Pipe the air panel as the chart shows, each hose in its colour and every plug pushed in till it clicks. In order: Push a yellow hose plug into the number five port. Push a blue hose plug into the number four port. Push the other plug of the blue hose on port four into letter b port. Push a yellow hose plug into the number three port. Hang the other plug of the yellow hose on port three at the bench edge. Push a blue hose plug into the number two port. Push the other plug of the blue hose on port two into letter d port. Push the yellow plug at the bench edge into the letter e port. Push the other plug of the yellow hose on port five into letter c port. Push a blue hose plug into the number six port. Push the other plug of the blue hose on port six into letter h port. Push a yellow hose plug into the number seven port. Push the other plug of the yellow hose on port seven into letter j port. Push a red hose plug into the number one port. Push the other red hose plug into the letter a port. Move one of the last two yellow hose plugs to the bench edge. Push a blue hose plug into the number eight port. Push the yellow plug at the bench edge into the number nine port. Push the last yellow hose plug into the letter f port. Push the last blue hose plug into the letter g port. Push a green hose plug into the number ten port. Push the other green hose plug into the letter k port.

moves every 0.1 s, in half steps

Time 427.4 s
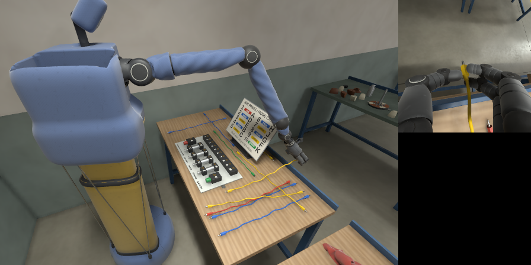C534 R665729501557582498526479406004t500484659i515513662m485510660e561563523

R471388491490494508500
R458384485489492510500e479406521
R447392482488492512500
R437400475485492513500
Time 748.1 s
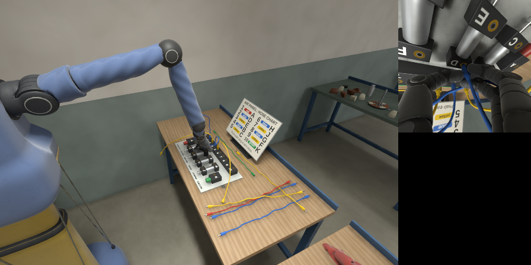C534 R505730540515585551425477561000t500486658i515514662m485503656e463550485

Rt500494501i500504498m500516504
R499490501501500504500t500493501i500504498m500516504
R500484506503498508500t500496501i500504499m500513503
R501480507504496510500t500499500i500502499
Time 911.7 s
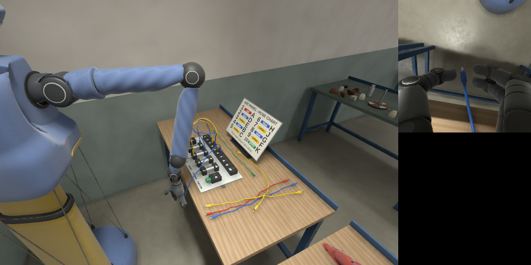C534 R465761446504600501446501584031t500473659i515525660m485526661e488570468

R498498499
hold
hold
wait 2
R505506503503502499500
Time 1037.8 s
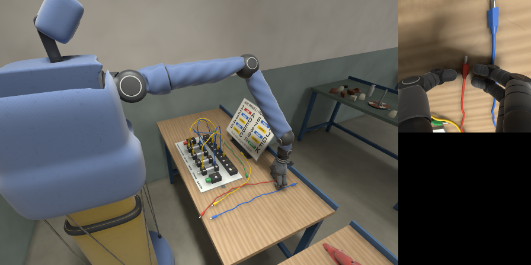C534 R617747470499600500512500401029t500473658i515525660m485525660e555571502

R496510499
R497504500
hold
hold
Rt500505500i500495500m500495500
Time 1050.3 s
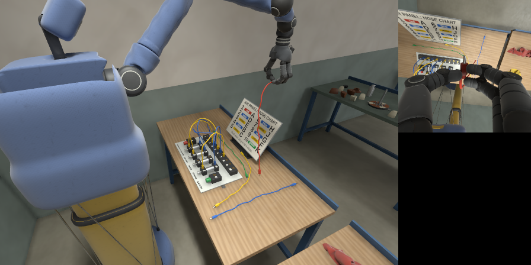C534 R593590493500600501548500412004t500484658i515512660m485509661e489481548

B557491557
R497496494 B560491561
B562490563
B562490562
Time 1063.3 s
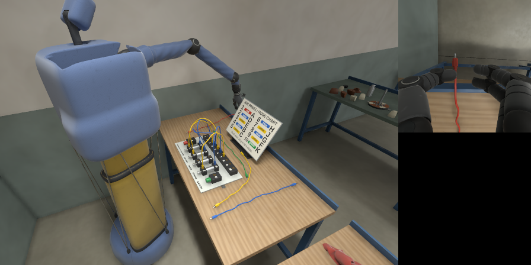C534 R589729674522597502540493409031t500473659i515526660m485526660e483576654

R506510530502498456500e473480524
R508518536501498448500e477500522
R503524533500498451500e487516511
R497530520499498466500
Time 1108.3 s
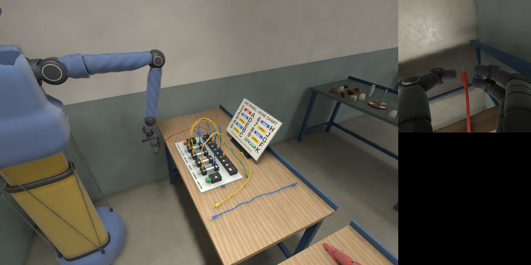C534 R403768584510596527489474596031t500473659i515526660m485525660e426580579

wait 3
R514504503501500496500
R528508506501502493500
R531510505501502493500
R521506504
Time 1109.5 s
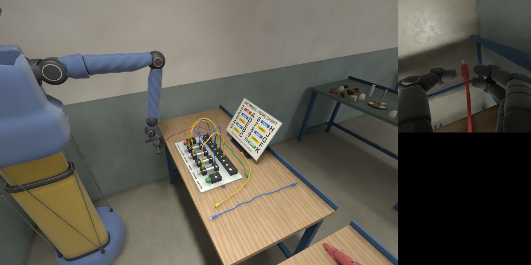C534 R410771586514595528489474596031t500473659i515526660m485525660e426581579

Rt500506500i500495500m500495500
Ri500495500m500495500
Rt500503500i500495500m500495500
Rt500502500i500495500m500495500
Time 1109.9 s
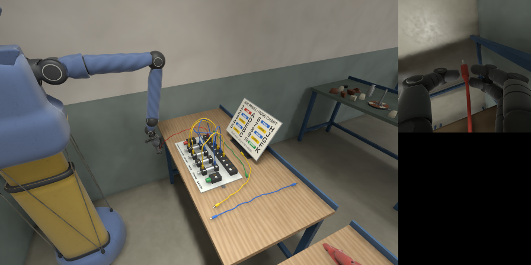C534 R410771586514595528489474596018t500479659i515520660m485519660e426581579

Rt500503500i500495500m500495500
Rt500503500i500495500m500495500
Rt500504500i500495500m500495500
Rt500504500i500496500m500497500
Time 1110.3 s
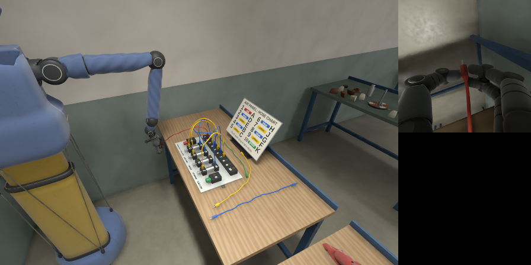C534 R410771586514595528489474596009t500483659i515514660m485513660e426581579

Rt500504500
Rt500506496i500494497m500495497
Rt500512491i500488493m500489494
Rt500513490i500487492m500489493
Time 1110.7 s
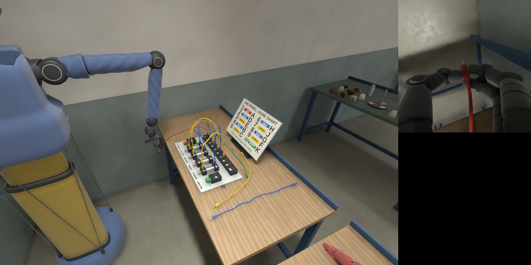C534 R410771586514595528489474596002t500486658i515514660m485506656e426581579

Rt500510493i500488493m500495497
Rt500509495i500488495m500499501
Rt500506497i500490496m500503503
Rt500503499i500493497m500505504
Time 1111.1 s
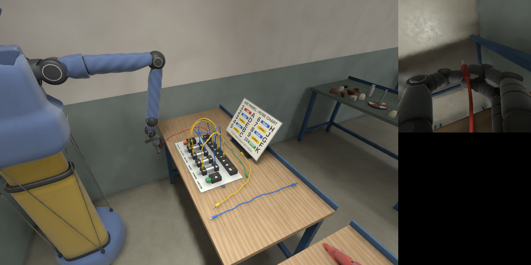C534 R410771586514595528489474596001t500486658i515514661m485504656e426581579

Rt500501499i500494497
Rt500501500i500495498m500504502
Rt500501500
Rt500501500
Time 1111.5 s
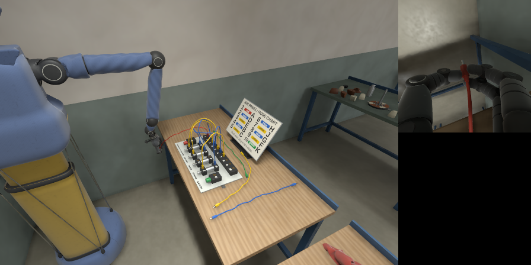C534 R410771586514595528489474596004t500485659i515513661m485508659e426581579

hold
Rt500501499i500496498
Rm500501501
hold
hold
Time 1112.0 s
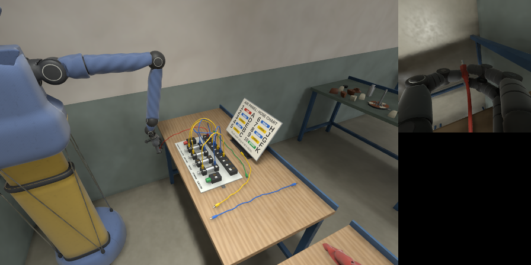C534 R410771586514595528489474596005t500484659i515513660m485509660e426581579

R497480497t500502499
R497462497501502499500i500496498
R497438497500502497500m500499499
R496424496497504497500
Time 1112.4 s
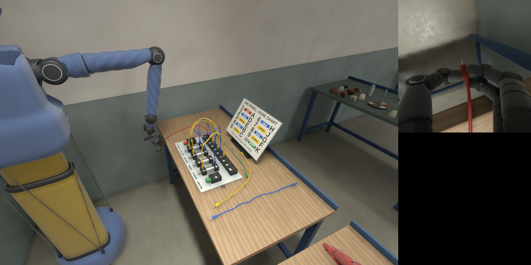C534 R409762585516595528489474596005t500484659i515513660m485509659e426575580

R499402496497506494500
R501390496496506493500t500503499
R508384494497508492500i500495498
R516386493497508492500
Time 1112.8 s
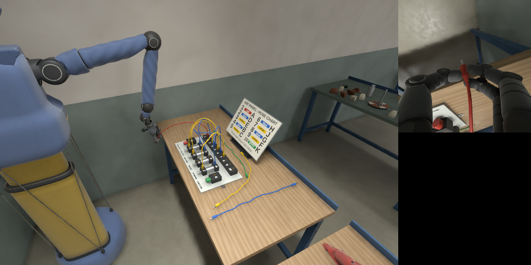C534 R410740584522594525493476597004t500484659i515513660m485509659e423554582

R530390490496510490500
R544394490496510490500t500502499i500496498
R564408487496510490500
R579424483494510489500t500501499m500501500
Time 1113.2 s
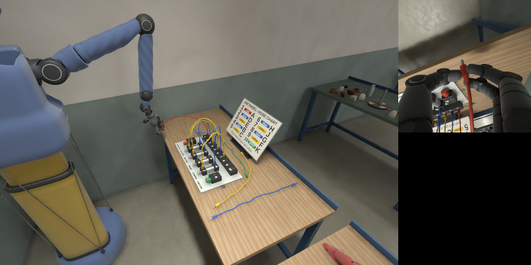C534 R421720582530593520498480598004t500484659i515513661m485509659e416531582

R595444484496510487500
R603462484497510489500m500501501
R609474481497510489500t500503499m500499500
R612482481497510489500i500495498
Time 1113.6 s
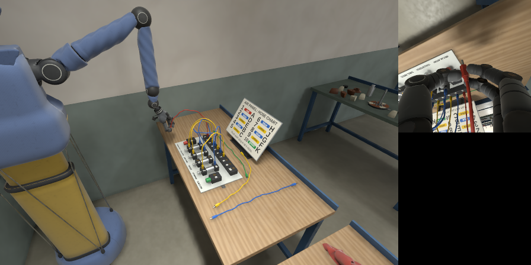C534 R443713579539591515504482598005t500484659i515513661m485509659e412522582

R610490480497510489500i500495497
R609498481497510489500e509528508
R609508481497508489500i500496497e514542508
R605520483499506490500t500502499i500496498e520552506
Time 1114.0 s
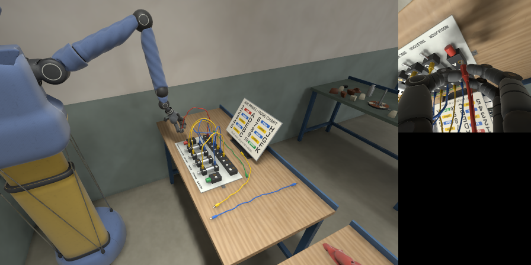C534 R467714575546588511509484598004t500484659i515513660m485508659e413526583

R586532487499506493500m500501500
R564538487500504494500
R537536491
R514532494500500497500
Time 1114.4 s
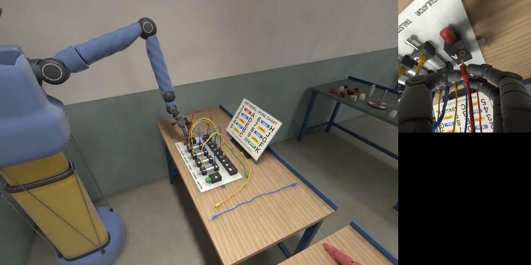C534 R479721573548587509511483598005t500484659i515513660m485509659e417536583

R500518497
Rm500499500
Ri500495497
hold
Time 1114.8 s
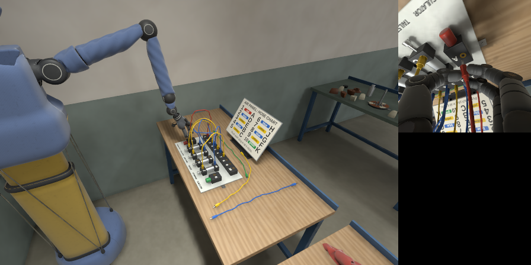C534 R479723573549587509511484598004t500484659i515513660m485509659e418538583

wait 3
Rm500501500
Ri500496498
hold
hold
Ri500495497m500499500
R499498499
R499504499503500494500
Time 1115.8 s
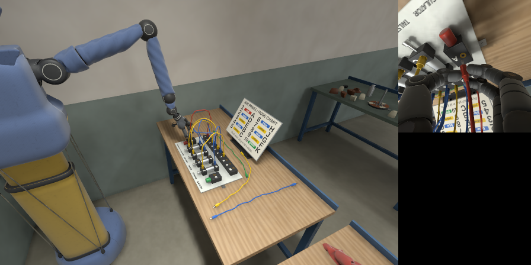C534 R479723573549587509511484598004t500484659i515513660m485509659e418538583

R497510500507500490500
R496514501508500489500
R497512500508500489500
R497506500m500501500
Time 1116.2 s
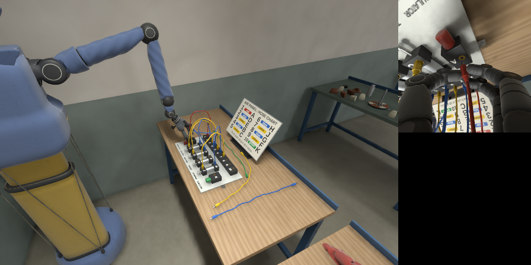C534 R479726574555583513510478597004t500484659i515513660m485508659e420543582

hold
Ri500496498
R499498499
R499498499i500495497m500499500
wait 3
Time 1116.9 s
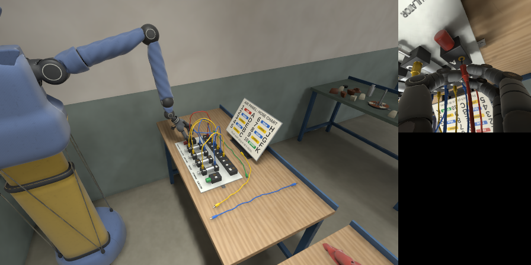C534 R479727574556582514509477597004t500484659i515513660m485508659e420544582

R496500499501500496500
R493504499503500494500m500501500
R496506499501500496500
R501504499i500496498
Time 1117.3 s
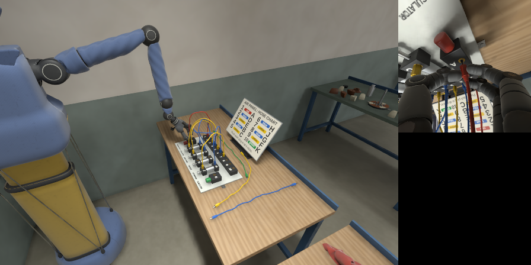C534 R478728574558580515509476597004t500484659i515513660m485509659e421546582

R504504499
R503504497
R500502497i500495497m500499500
R499502499
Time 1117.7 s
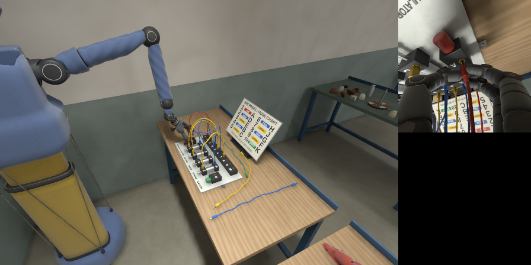C534 R479729574558580515509476597004t500484659i515513660m485509659e421547582

hold
hold
R497500497
hold
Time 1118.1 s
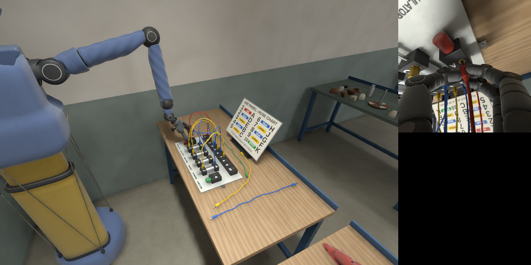C534 R479729574558580515509476597004t500484659i515513660m485508659e421548582

hold
hold
Rt500503499
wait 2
R499494499
R499490499
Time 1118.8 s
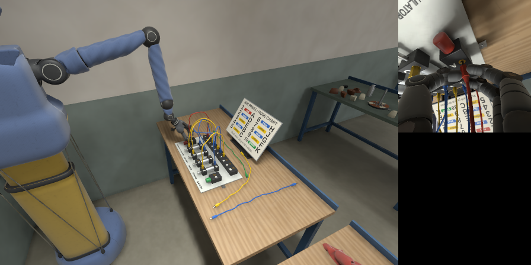C534 R479729574558580515509476597004t500484659i515513660m485508659e421547582

R499488499
R499488499t500502499
hold
Rm500501500
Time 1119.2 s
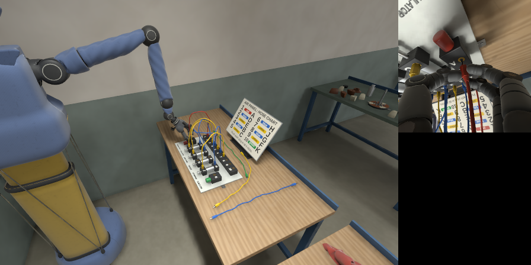C534 R479728574558580515509476597004t500484659i515513660m485508659e421546582

Ri500496498
hold
hold
Rt500503499i500495498m500499500
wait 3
R496496496501500501500t500502499i500496498m500501500
R493498496501500504500t500501499
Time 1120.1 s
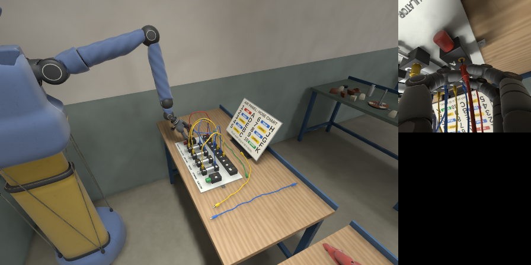C534 R479728574557581515509476597004t500484659i515513660m485509659e421546582

R497500497
R501504499
R504504499t500503499
R504504499i500496498m500499500
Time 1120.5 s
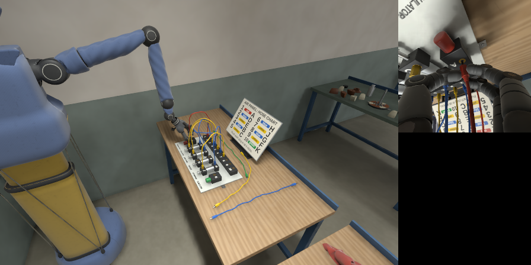C534 R479729574556581515509476597005t500484659i515513660m485509659e421546582

R500502500
R496504499
hold
Rt500502499
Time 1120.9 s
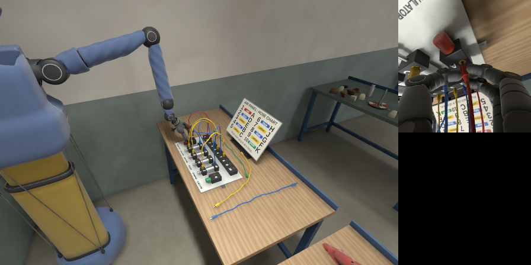C534 R479730574556581515509476597004t500484659i515513660m485508659e421547582

Ri500496498m500501500
hold
Rt500501499
hold
R497496497t500502499
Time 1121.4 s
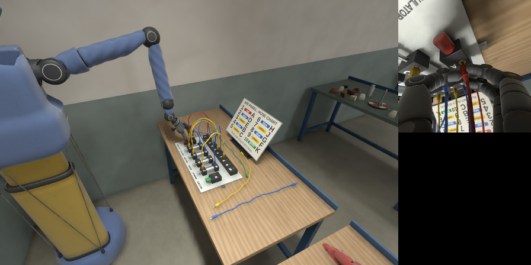C534 R479730574556581515509476597005t500484659i515513660m485509659e421548582

Rt500503499m500499500
R497496497i500495498
hold
hold
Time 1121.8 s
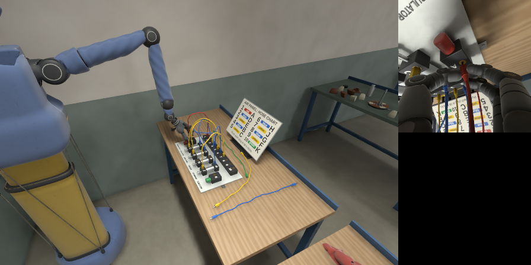C534 R479730574556581515509476597004t500484659i515513661m485508659e421547582

Ri500496498
Rt500502499m500501500
Rt500501499i500497498
hold
Rm500501501
